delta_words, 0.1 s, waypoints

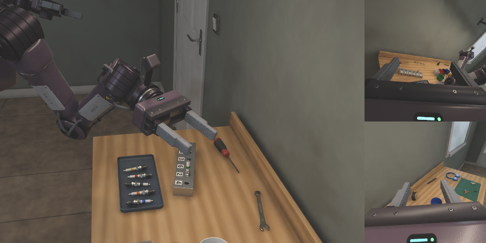R 40 364 562, 72 23 -65, -66 -7 -75, 65. L -396 329 1328, 91 7 -42, -35 -43 -83, 110. Camera 1673, 2 50 86, 100 -3 0

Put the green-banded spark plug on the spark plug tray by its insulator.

R left 1 down 12 away 16 tipnear 17 ccw 8 tipleft 16 close 28 L right 1
